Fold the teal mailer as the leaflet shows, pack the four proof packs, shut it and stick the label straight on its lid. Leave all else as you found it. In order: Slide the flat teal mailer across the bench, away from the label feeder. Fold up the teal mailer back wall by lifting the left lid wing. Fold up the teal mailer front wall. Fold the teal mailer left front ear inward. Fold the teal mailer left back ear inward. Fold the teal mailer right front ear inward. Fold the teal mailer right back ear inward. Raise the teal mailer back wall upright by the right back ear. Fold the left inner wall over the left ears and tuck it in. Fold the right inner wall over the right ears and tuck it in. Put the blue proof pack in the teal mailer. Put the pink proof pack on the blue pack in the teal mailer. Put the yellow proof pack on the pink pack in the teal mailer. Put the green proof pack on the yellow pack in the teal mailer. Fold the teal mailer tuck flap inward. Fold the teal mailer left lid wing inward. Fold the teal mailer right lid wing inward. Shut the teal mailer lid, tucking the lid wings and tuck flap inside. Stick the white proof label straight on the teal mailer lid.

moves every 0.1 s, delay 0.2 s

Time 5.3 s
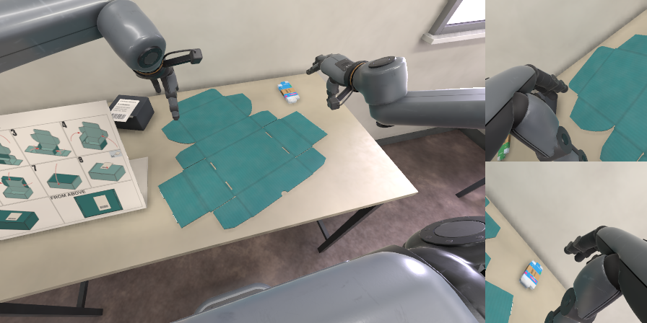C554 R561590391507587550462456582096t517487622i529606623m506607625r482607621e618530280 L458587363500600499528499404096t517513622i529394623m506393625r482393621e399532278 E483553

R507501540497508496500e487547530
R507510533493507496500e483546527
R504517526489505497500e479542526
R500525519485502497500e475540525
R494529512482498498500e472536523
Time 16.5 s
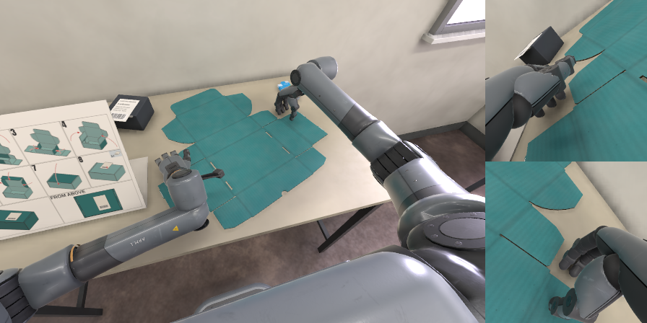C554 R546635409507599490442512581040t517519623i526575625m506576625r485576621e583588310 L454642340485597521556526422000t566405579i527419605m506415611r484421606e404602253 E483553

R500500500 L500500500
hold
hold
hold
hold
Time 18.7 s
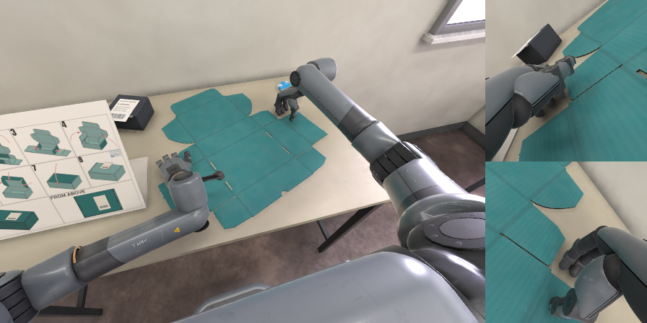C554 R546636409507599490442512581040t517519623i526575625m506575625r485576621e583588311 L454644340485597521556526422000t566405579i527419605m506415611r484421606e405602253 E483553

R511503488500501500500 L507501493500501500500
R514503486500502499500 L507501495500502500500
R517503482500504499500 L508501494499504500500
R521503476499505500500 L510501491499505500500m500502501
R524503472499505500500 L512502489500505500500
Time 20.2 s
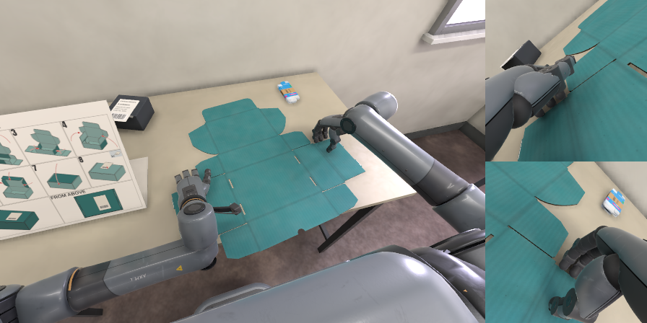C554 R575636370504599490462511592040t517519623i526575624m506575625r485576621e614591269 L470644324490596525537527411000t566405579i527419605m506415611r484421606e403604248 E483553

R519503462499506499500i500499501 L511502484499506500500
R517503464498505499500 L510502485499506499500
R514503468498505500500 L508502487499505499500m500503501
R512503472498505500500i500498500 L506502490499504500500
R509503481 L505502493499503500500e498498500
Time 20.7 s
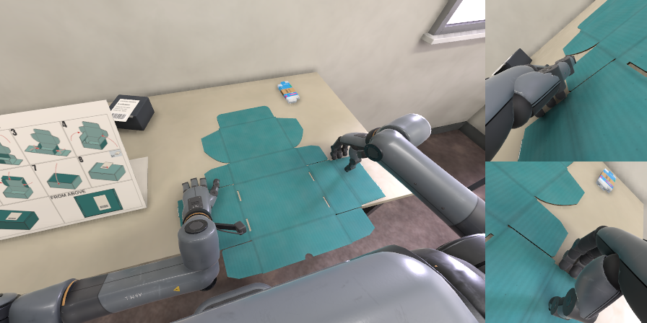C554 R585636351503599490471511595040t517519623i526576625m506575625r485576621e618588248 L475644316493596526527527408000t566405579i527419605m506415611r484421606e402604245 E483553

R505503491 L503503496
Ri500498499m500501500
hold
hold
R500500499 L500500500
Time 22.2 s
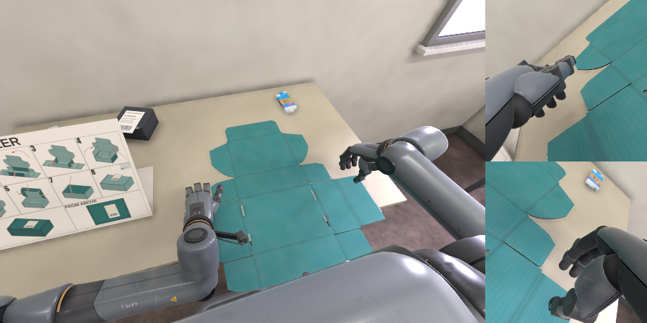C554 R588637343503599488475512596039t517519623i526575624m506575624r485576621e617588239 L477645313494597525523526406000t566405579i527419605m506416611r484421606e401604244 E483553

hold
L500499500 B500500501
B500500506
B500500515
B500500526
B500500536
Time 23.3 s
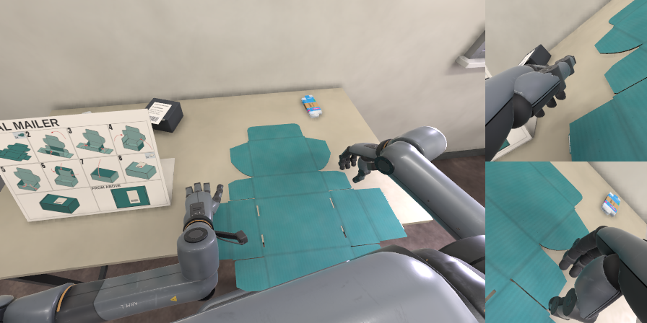C554 R588637343503599488475512596039t517519623i526575624m506575624r485576621e617588239 L477645313494597525523526406000t566405579i527419605m506415611r484421606e401603244 E483553

R499499500 B500500576
B500500580
L500500500500499500500 B500500582
B500500583
B500500582
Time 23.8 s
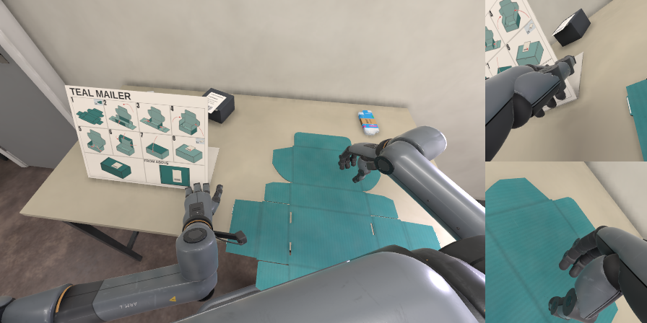C554 R588637343503599488476512596039t517519623i526575624m506575624r485576621e617588239 L477645313494597525523526406000t566405579i527419605m506415611r484421606e401603244 E483553

B500500580
B500500577
B500500572
B500500567
B500500560
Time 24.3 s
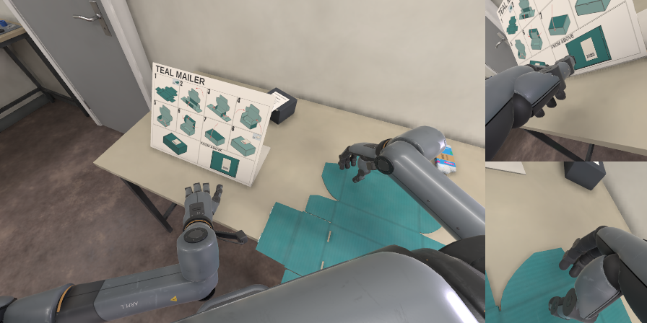C554 R588637343503599488476512596039t517519623i526575624m506575624r485576621e617588239 L477645313494597525524526406000t566405579i527419605m506415611r484421606e401604244 E483553

B500500553
R501500499 B500500544
B500500535
L501500500 B500500526
L501500500500501500500 B500500516
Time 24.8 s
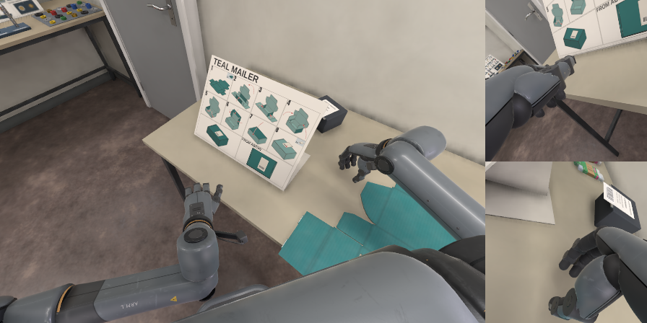C554 R588637343503599488476512596039t517519623i526575624m506575624r485576621e617588239 L477645313494597525524526406000t566405579i527419605m506415611r484421606e401604244 E483553

R501500499 L501500500
B493500500
R501500500 B481500499
B466500500
B455500500
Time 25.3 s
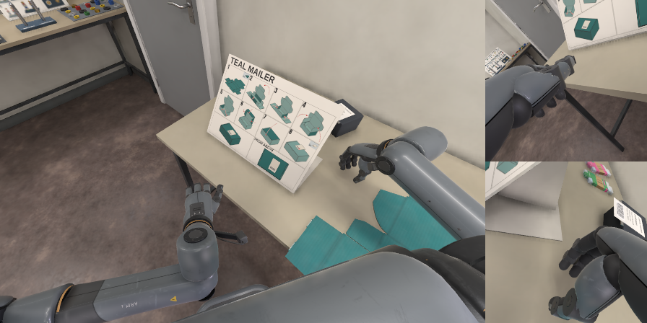C554 R588637342503599488476513596039t517519623i526575624m506575624r485576621e617588238 L477645312494597525523525406000t566405579i527419605m506415611r484421606e401603243 E483553

B446500499
B440500499
B438500500
B439500500
B444500500
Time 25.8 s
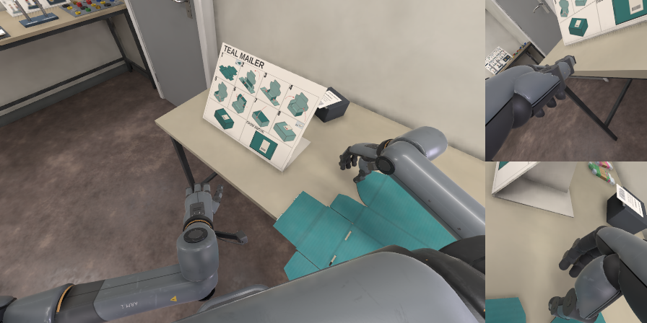C554 R588637343503599488476512596039t517519623i526575624m506575624r485576621e617588239 L477645313494597525523526406000t566405579i527419605m506415611r484421606e401604244 E483553

B451500500
B462500500
B474500500
B488500500
hold
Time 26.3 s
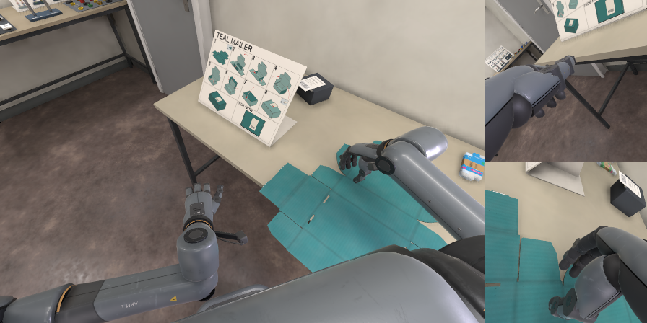C553 R588636343503599489476512596039t517519623i526575624m506575624r485576621e616588240 L477645313494597525523526406000t566405579i527419605m506415611r484421606e401604245 E483553

L499501503
hold
hold
hold
B500500499
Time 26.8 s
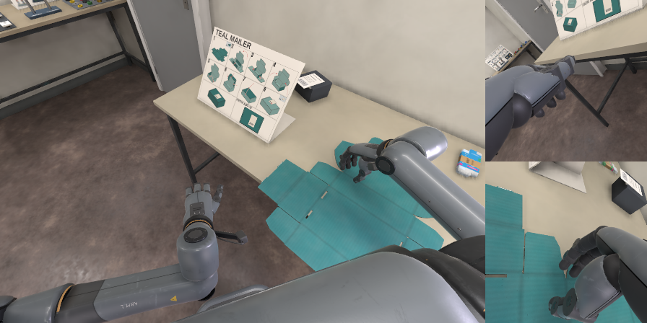C554 R588637342503599488476512596039t517519623i526575624m506575624r485576621e617588238 L477645312494597525523526406000t566405579i527419605m506415611r484421606e401603243 E483553

B500500493
B500500484
B500500472
R501500499 B500500463
R501500499 L501500500 B500500455
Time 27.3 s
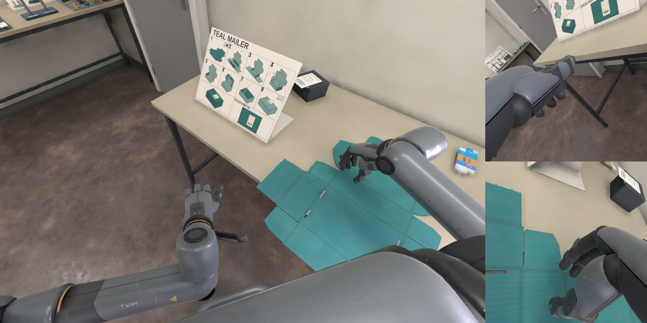C554 R588637343503599488476512596039t517519623i526575624m506575624r485576621e617588238 L477645313494597525523526406000t566405579i527419605m506415611r484421606e401604244 E483553

R501500499 B500500448
B500500440
B500500434
R501500500 L501499500 B500500429
B500500424
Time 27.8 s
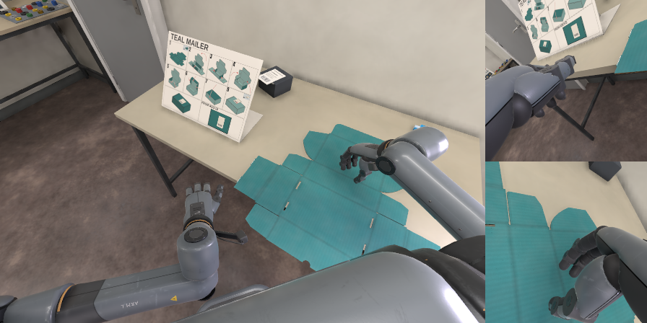C554 R588637342503599488476512596039t517519623i526575624m506575624r485576621e617588238 L477645313494597525523526406000t566405579i527419605m506415611r484421606e401604244 E483553

B500500420
B500500418
R500499499 B500500417
B500500417
R500500499 B500500418
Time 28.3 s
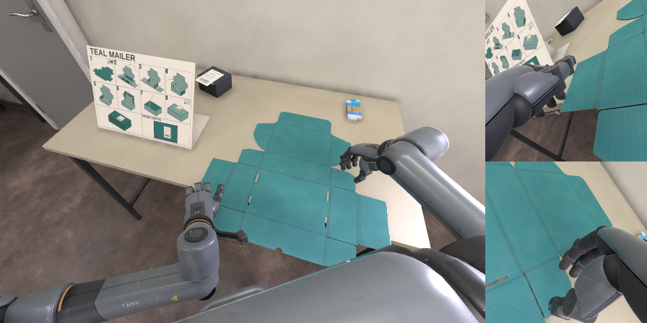C554 R589637342503599488476512596039t517519623i526575624m506575624r485576621e617588238 L477645313494597525523526406000t566405579i527419605m506415611r484421606e401604244 E483553

B500500421
B500500424
B500500429
B500500435
B500500441
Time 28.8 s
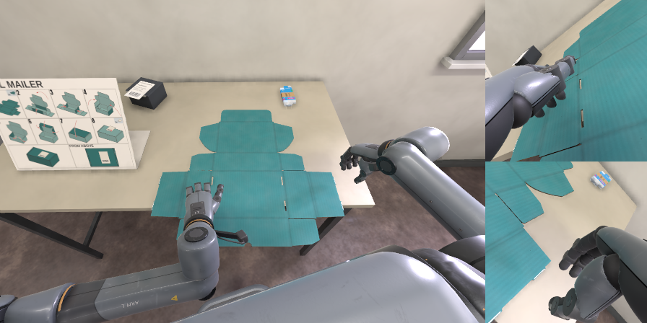C554 R589637342503599488475512596039t517519623i526575624m506575624r485576621e617588238 L477645313494597525523526406000t566405579i527419605m506415611r484421606e401604244 E483553

R499500501 B500500449
B500500457
B500500466
B500500475
R499499500 L499500499 B500500485
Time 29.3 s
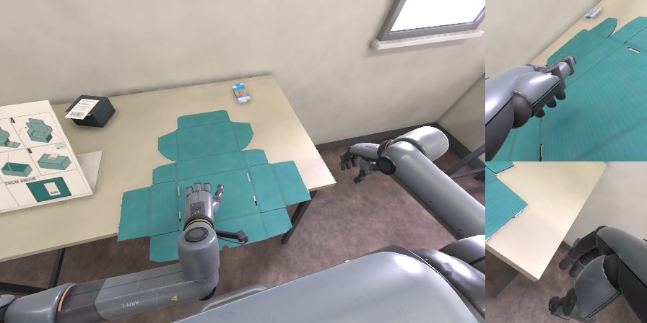C554 R588637343503599488475512596039t517519623i526575624m506575624r485576621e616588238 L477645313494597525523526406000t566405579i527419605m506415611r484421606e401604244 E483553

R498499501 B500500494
hold
L499500500
hold
L500500500
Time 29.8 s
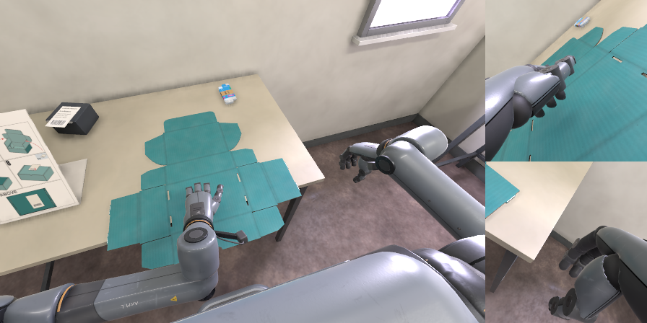C554 R588637343503599488475512596039t517519623i526575624m506575624r485576621e617588239 L477645313494597525523526406000t566405579i527419605m506415611r484421606e401604244 E483553

hold
hold
E508506
E529521
E554539
E566548
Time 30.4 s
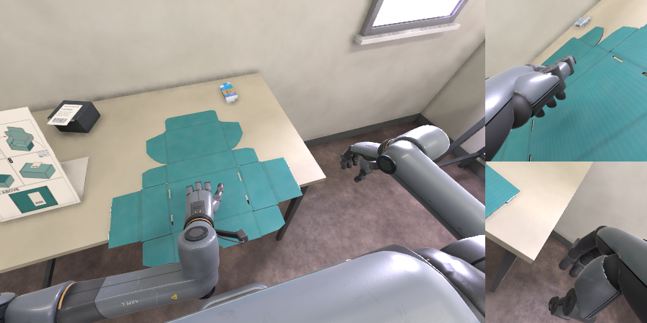C554 R590636342503599488477512597039t517519623i526575624m506575624r485576621e617588237 L478645313494597525522526406000t566405579i527419605m506415611r484421606e401603246 E484554

E555540
hold
hold
hold
hold
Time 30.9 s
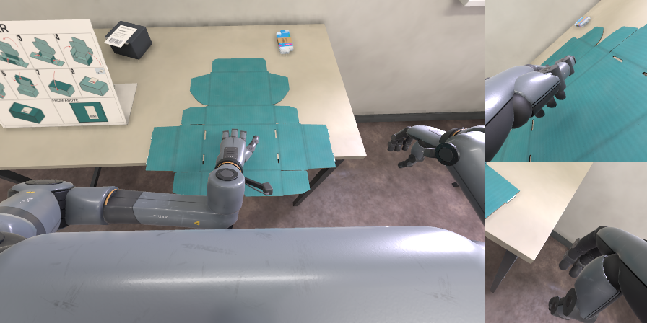C565 R615633318499599488503512599039t517519623i526575624m506575624r485576621e614585210 L500641320501597526496526403000t566405579i527419605m506415611r484421606e408600274 E499565

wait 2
R498500501r500499500 L499500502i500502499m500502499r500501499
R490500504501499500500t500504500i500496500m500495500r500495500 L495500510i500506496m500506496r500506495
R480501508503497500500r500495500 L491500520i500506496m500507495r501507495
R467502514505496501500t500504500i500496500m500495500r500495500 L485500533t498499500i500506496m500507496r500506496
R457503519506495501500t500503500i500496500m500495500r500495500 L481500543500499500500t497498499i500506497m500507497r500506497e488483510
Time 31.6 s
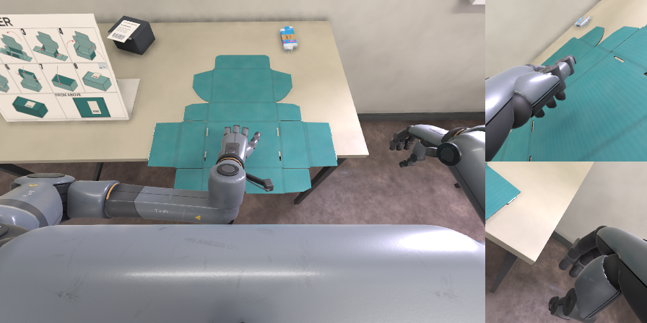C566 R614633318499599488503512599038t517519623i526574624m506574625r485574621e614585210 L500641322501597526496526403000t566405579i527421603m506418609r484423604e408600276 E500565

R453503520506495501500t500503500i500496500m500495500r500495500 L478500547t496498499i500506497m500507496r500506497e489482511
R452503520506494502500t500503500i500496500m500495500r500494500 L479499548t502501500i500502500m500503500r500503500e491483510
R453503520506494502500t500504500i500496500m500495500r500494500 L479499547e493485509
R453503520506494501500i500496500m500495500r501494500 L479499547501499500500m500499502e495486510
R453503519506494501500t500504500i500496500m500495500r501494500 L479500547e498488510
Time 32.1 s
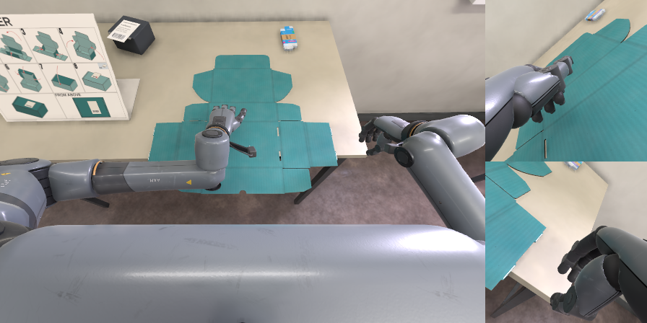C566 R593635327498600498494502600025t517525623i525567624m506565625r486566621e611592216 L491642343501597525496525403000t564403579i526430598m506428603r485433599e403592280 E500565

R453503518507494502500t500504500i500496500m500495500r501494500 L479500547500499500500e500489510
R451502513507494502500t500504500i500496500m500495500r501494500 L479500546e501490511
R450502507507494502500t500504500i500496500m500495500r501494500 L479499546e503491512
R450501499507494502500t500504500i500496500m500495500r500495500 L479499547501499500500e505492512
R451500491507494502500t500504500i500496500m500495500 L479499547e508492513
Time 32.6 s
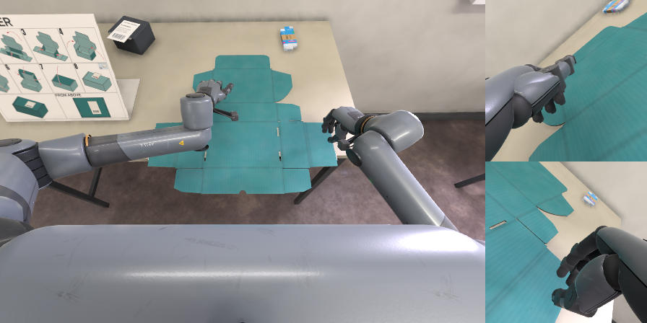C566 R567637337496599509483490598013t517530623i525561624m506558625r487557621e605602226 L479642369500597525497525403000t567405579i526429599m506427605r485432600e402585286 E500565

R452500484507494502500t500504500i500495500 L479500546e510493514
R453499480507494502500t500504500i500495500 L479499546500499500500e513494515
R454498478507494502500t500504500i500495500 L480500546e516495516
R454499477506494501500t500504500 L480501546501499500500e519495517
R454500478506494501500t500504500 L483510543e526500517
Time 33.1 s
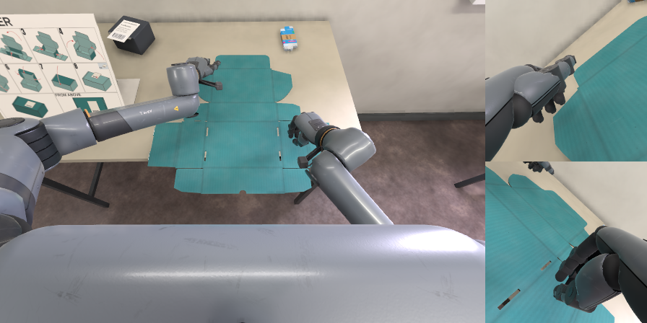C566 R541637332491597521473477594001t517536623i524555625m506551625r487552621e594609223 L468642394500597525499525403000t567405579i526429599m506427605r485432600e407581294 E500565

R454500478507494502500t500501500 L487520538e532505515
R456504477507494502500t501510496i499493497m500497498 L493525525
R459508478506494502500t503523490i499485494m500493497 L498523513
R473514484t503527487i499483492m500492496 L500515504
R488519491501498501500t503518493i499488495m500495498
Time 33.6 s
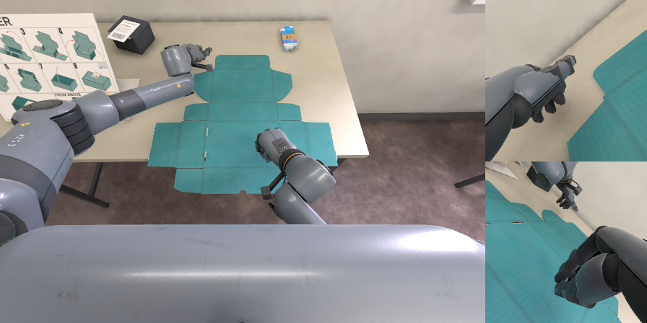C566 R516637320487594531464466587000t517540623i524552625m506551624r487552621e582612212 L460648415500597526500526403000t567405579i526429599m506427605r485432600e421581302 E500565

R498515496t502508496i499493497m500498499 L500501500
Rt501500499i500498499m500501500
R501501500t500499499i500499499
Ri500499500
Ri500499500 Lt508505498
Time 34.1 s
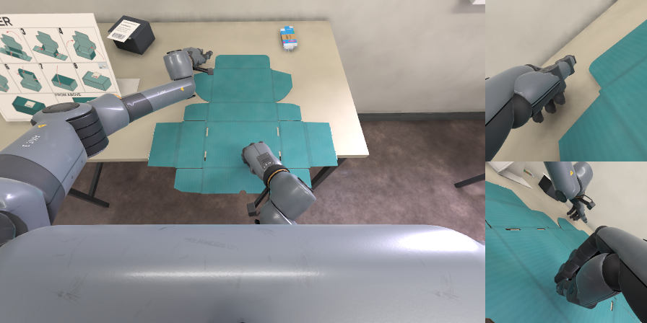C566 R508644316484593534461463584000t516542622i524551625m506550624r487552621e577611208 L460652417500597526500526403000t567405579i526429599m506427605r485432600e425583303 E500565

Rt500501500 Lt508503492
Lt512505491
Lt532522488
Lt533527490
Ri500498499 Lt530530489
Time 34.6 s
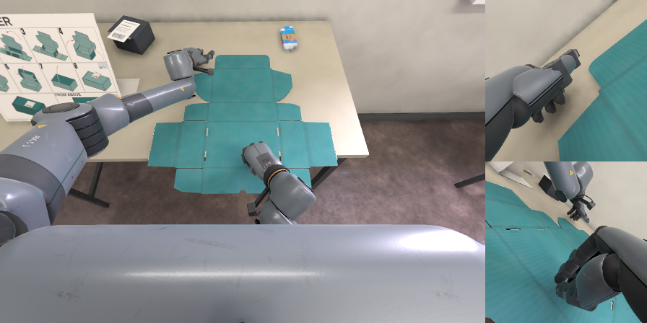C566 R508644316484593534461463584000t516540622i524552625m506550624r487552621e577611208 L460652417500597526500526403000t577409572i526429599m506427605r485432600e425583303 E500565

Lt522534486
Rt501502500 Lt517535484
Lt511532485
Lt506529486
Lt503526487
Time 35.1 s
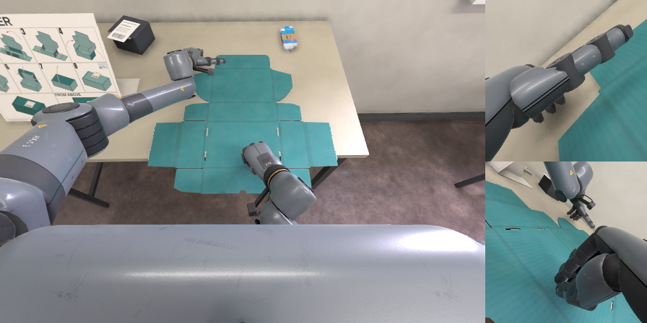C566 R508644316484593534461463584000t516540623i524551625m506550624r487552621e577611208 L460652417500597526500526403014t620459552i526429599m506427605r485432600e425583303 E500565

Lt501522489
Rm500499500 Lt499520489
Lt499513493
R500503500 L500503499
R500506500 L501506499
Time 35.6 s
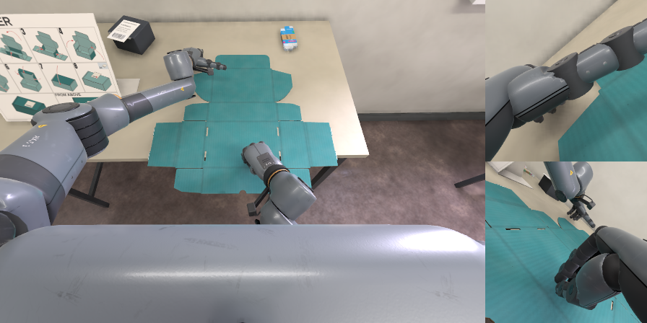C566 R508644316484593534461463584000t517540623i524552625m506550624r487552621e577611208 L460652417500597526500526403050t624495534i526429599m506427605r485432600e425583303 E500565

R500508501 L501505499
R500508501
R500507500
R500507499t501503500i500497499
Rt502515494i499490496m500496498
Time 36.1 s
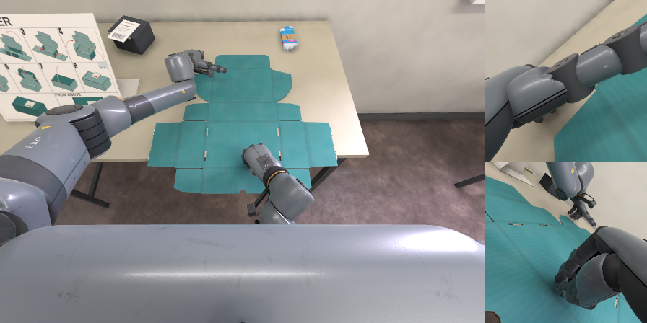C566 R508647316484593534461463584000t517541623i524552625m506550624r487552621e577611208 L460654416500597526499526403054t624499532i526429599m506427605r485432600e426584302 E500565

Rt504528485i499482491m500492495
Rt505532481i498479489m500490494
R500502500t504523488i499484492m500493496
Rt503513493i499489495m500495498
Rt505526484i498481490m500491495
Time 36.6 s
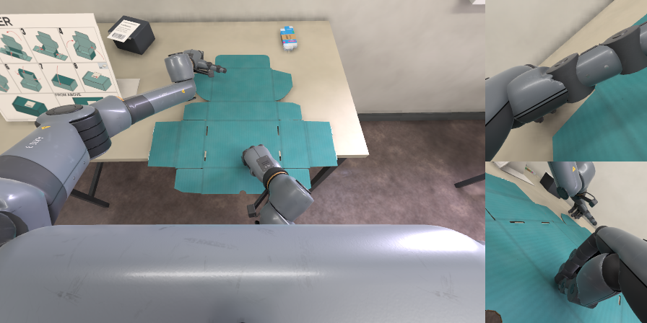C566 R509648316484593534461463584000t516546621i524551624m506550624r487552621e576611207 L460654416500597526500526403054t624499532i526429599m506427605r485432600e426584303 E500565

R500504500t506530481i498478488m500490494
R500506500t506530482
Ri498478489
hold
Rt507529483
Ri498478488
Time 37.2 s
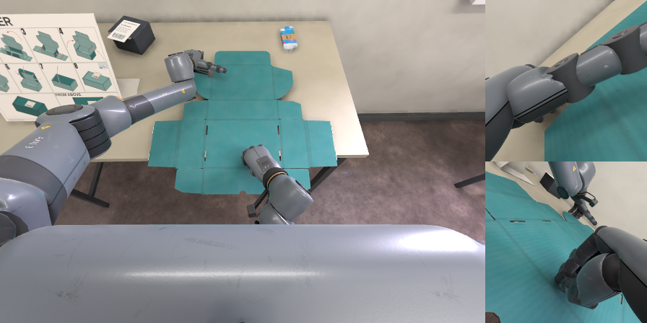C566 R509649316484593534461462584000t515547620i524551624m506550623r487552621e576611207 L460654416500597526500526403054t624499532i526429599m506427605r485432600e426584303 E500565

hold
R500505500
R500507500i498478488
hold
Rt505523487i499482491m500492497
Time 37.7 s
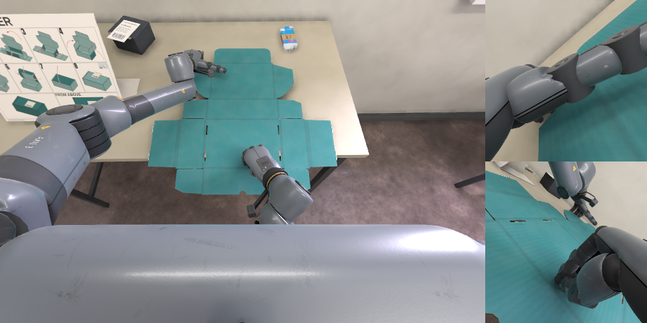C566 R508649316484593534461462584000t515547620i524551624m506550623r487552621e576611207 L460654416500597526500526403054t624499532i526429599m506427605r485432600e426584303 E500565

Rt504516492i499487494m500495498
Rt502509495i499491496m500497499
Rt501501499i500496499m500500501 L500501499
Rt500494501i500500501m500502502 L500501492
L500500484
L499500481
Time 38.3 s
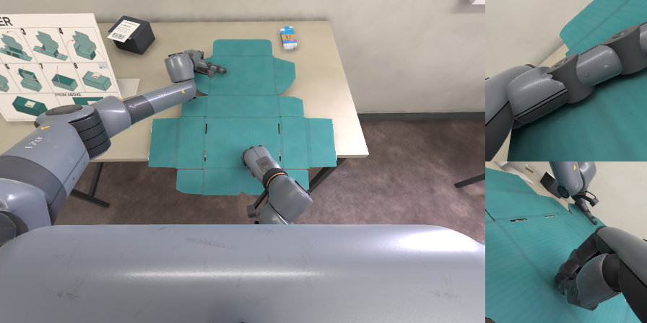C566 R508649316484593534461462584000t516544621i524552625m506550623r487552621e576611207 L460654416500597526500526403054t624499532i526429599m506427605r485432600e425584302 E500565

R500503500m500503502 L499500482
R500497502t501505498i500495498m500500501 L500501489
R500490504t503520491i499486493m500496498
R500484505500500500500t505532482i498479488m500491495
R500483506501500501500t506532482i498479488m500490494
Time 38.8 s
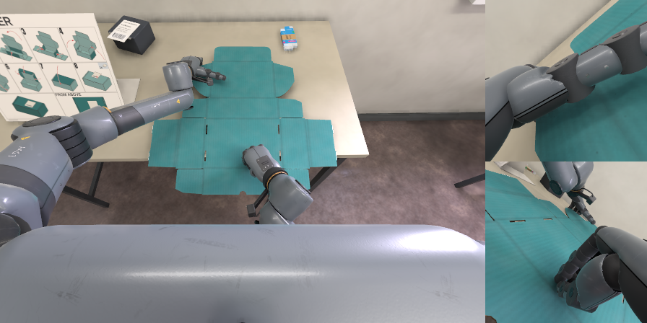C566 R509648317484593534461463584000t516542621i524551625m506550624r487552621e576611208 L460654408500596526500526404054t624499532i526429600m506427605r485432600e417585298 E500565

R500489512506500503500 L500499499
R501496520511500505500t507528484
R501500523514500506500t507528484i498479489
R501500524515501507500
R501501523515501507500t506527483
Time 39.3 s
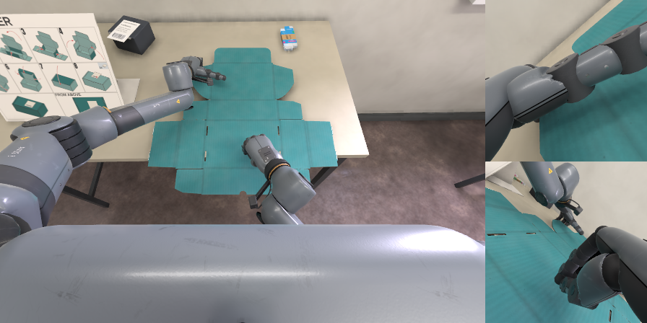C566 R509643324480588543463452579000t515547619i524551624m506551624r487552621e576613210 L460654407500597526500526403054t624499532i526429600m506427605r485432600e417585297 E500565

R501502521513500506500t505521488i499482492m500492496
R501506513508500504500t503514492i499487494m500494497
R501511505t502507496i499491497m500496499
R500514500t501500499i500496499m500499500
R500513500t500493501i500500501m500501501 L500498500
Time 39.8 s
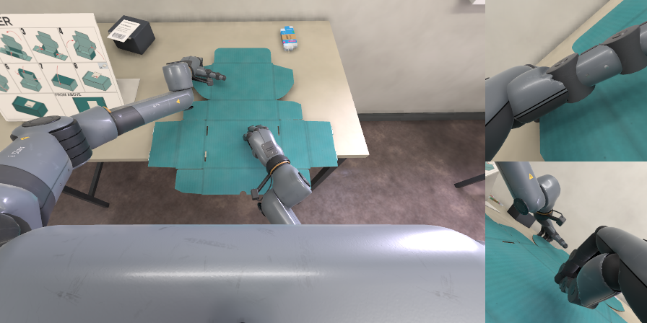C566 R509644334472575560469433568000t515547620i524552625m506551624r487552621e562614208 L460654407500597526500526403054t624499532i526429600m506427605r485432600e417585297 E500565

R499508500 L500490498
R500503500500500500500 L500480496e487488500
Rt500502499i500497499m500499500 L501466492e479481499
Rt502516492i499489495m500494497 L501455487e474477496
Rt504528483i499482489m500490494 L501451480502500500500e471479491
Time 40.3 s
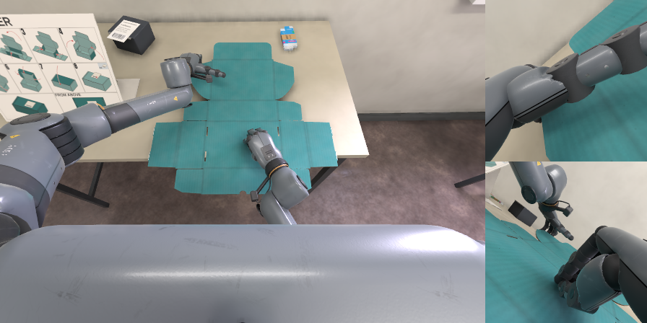C566 R509648334471574561469433567000t515543619i524551625m506552625r487552621e558614208 L460648406500597526500526403054t624499532i526429600m506427605r485432600e414583297 E500565

Ri499482490m500489494r500496500 L500455475504500500500
Rt505522488i499486492m500490495 L500461470506502500500
Rt505517492i499489495m500491496 L500464468507505500500
Rt505513495i499491496m500492497 L500474472507509499500
Rt504509497i499493497m500493497 L500482478505511499500
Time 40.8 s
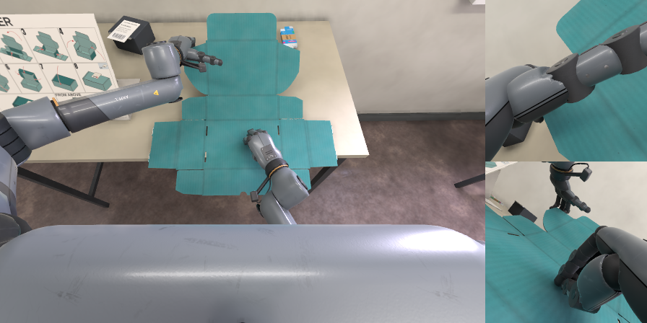C566 R509648334471574561469433567000t514547618i524548623m506552625r487548621e558614208 L460624394500594533498533406055t624499532i527428600m506427605r485432600e399574291 E500565

Rt503505500i500494498m500494498 L499487481504512500500
Rt503501502i500497499m500496499 L499488481504512500500e482485481
Rt502499502i500498499m500497499 L499490480505512499500e484487480
Rm500497498r500502500 L500490479505512498500
Rt502500501i500495498r500504500 L499492479504512499500
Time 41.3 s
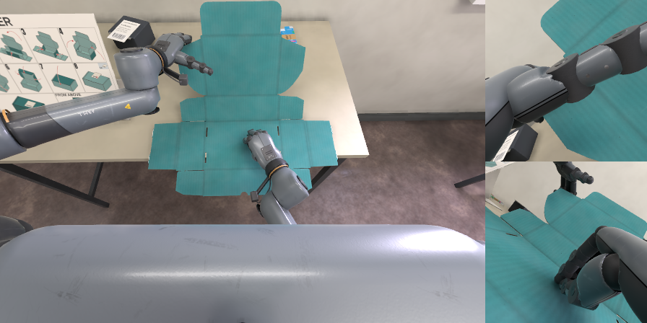C566 R509648334472574561469433567000t515546620i524552625m506552626r487548621e558614208 L459615382509591541480542412055t624499532i527428600m506427605r485432600e387567279 E500565

Rt503501501i499494498m500496498 L499493479504511499500
Rt503502500i499493497m500495497 L500493479504511498500
Rt503503500i499492497 L500494479504512498500
Rt503504499i499491497 L499495478504512498500
Rt502504498 L499496478504512498500
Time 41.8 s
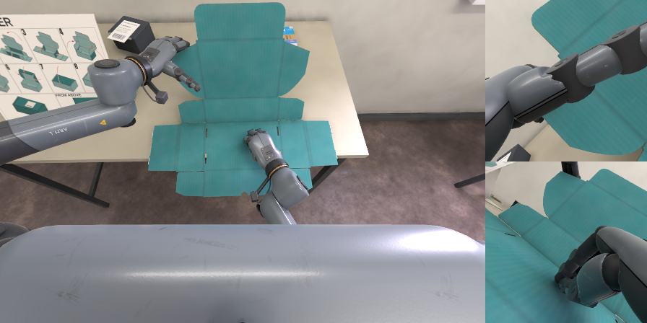C566 R509649334471574561469433567000t515547620i524553625m506553626r487552621e558614208 L459610371521586546464550421055t624499532i527428600m506427605r485432600e381564268 E500565

Rt501497501i500496499m500497499 L500497478503512499500
Rt501494501i500497499 L500499478501511499500
Ri500498499m500498499 L500500477501511499500
L499500476501512500500
L499503468499515501500i500501500
